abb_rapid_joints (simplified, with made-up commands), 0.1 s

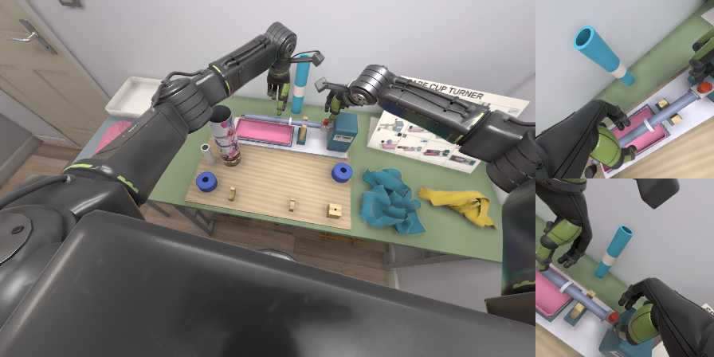R joints 80 26 -91 81 51 -56 59, 619 -64 926, 3 7 -100, 99 16 4, 29, tips 15 25 125, 24 68 126, 6 69 125, -10 41 66, -21 39 59. L joints 73 10 -64 47 54 -85 36, 619 105 908, -42 -1 -91, -90 -7 42, 34, tips 15 -22 124, 24 -71 125, 6 -71 125, -10 -40 66, -22 -39 60. Torso joints 449. Base. Head 14 62. Camera 88 16 1398, 46 12 -88, 25 -97 0
T_ROB_R: MoveAbsJ [80.1,25.6,-91.5,81.1,50.9,-55.7,59.5], v10, fine, tool0;
T_ROB_R: g_MoveTo 29.0;
T_ROB_R: Set_thumb [14.8,24.8,124.8];
T_ROB_R: Set_index [23.9,68.5,125.6];
T_ROB_R: Set_middle [6.1,68.9,125.2];
T_ROB_R: Set_ring [-10.0,40.7,66.0];
T_ROB_R: Set_little [-21.3,39.2,59.1];
T_ROB_L: MoveAbsJ [72.7,10.0,-64.4,47.1,54.3,-84.6,36.0], v10, fine, tool0;
T_ROB_L: g_MoveTo 33.8;
T_ROB_L: Set_thumb [15.0,-22.4,124.2];
T_ROB_L: Set_index [23.6,-71.0,125.3];
T_ROB_L: Set_middle [6.4,-71.4,125.3];
T_ROB_L: Set_ring [-9.8,-39.9,66.1];
T_ROB_L: Set_little [-21.5,-38.7,59.7];
Set_torso [448.6];
Set_base [0.0,0.0,0.0];
Set_head [14.2,61.8];

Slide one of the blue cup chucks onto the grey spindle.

T_ROB_R: MoveAbsJ [80.3,25.6,-91.4,81.1,51.0,-55.9,59.4], v10, fine, tool0;
T_ROB_R: g_MoveTo 28.9;
T_ROB_R: Set_thumb [14.6,24.9,124.8];
T_ROB_R: Set_index [23.9,68.4,125.7];
T_ROB_R: Set_middle [6.1,69.3,124.8];
T_ROB_R: Set_ring [-10.0,40.7,66.2];
T_ROB_R: Set_little [-20.9,39.3,59.6];
T_ROB_L: g_MoveTo 34.1;
T_ROB_L: Set_thumb [15.3,-21.7,124.2];
T_ROB_L: Set_index [23.6,-71.7,125.0];
T_ROB_L: Set_middle [6.4,-71.6,125.5];
T_ROB_L: Set_ring [-9.9,-39.9,66.0];
T_ROB_L: Set_little [-21.3,-38.7,59.8];
Set_base [0.1,0.0,0.0];
Set_head [14.2,61.6];
